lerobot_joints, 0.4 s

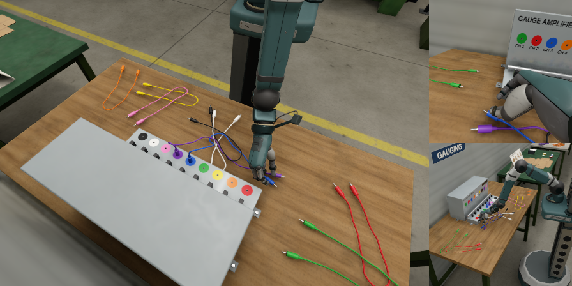R joints -16 54 109 -31 48, 634 196 870, 20 52 -83, 94 -35 0, 11, tips 15 28 124, 15 65 126, 7 44 74. Torso joints 709. Camera 929 135 1447, -51 -20 -83, -35 94 -1
{"j1.pos": -15.6, "j2.pos": 53.9, "j3.pos": 108.6, "j4.pos": -30.9, "j5.pos": 47.7, "grip.pos": 11, "thumb_x.pos": 15.0, "thumb_y.pos": 28.4, "thumb_z.pos": 124.4, "index_x.pos": 15.1, "index_y.pos": 64.6, "index_z.pos": 125.5, "middle_x.pos": 6.6, "middle_y.pos": 43.6, "middle_z.pos": 74.4, "t1.pos": 708.7}

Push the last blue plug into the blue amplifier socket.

{"j1.pos": -16.0, "j2.pos": 58.6, "j3.pos": 107.1, "j4.pos": -34.1, "j5.pos": 47.9, "grip.pos": 11, "thumb_x.pos": 14.6, "thumb_y.pos": 27.9, "thumb_z.pos": 124.9, "index_x.pos": 14.9, "index_y.pos": 64.9, "index_z.pos": 125.6, "middle_x.pos": 6.5, "middle_y.pos": 43.6, "middle_z.pos": 74.5, "t1.pos": 708.7}
